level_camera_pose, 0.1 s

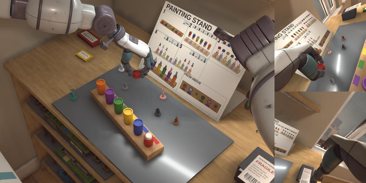R 325 596 622, 9 99 9, 82 -12 56, 119, tips 21 -14 152, 30 130 154, 6 130 155. L 1 907 1040, -1 100 0, -100 -1 -5, 24, tips 22 -35 153, 34 -78 155, 9 -80 155. Camera 997, 0 70 72, 100 0 0
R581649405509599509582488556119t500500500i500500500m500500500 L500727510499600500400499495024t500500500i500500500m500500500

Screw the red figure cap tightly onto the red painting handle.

R581649406 L501722502499600500403499477009t501484496i499507498m499508497
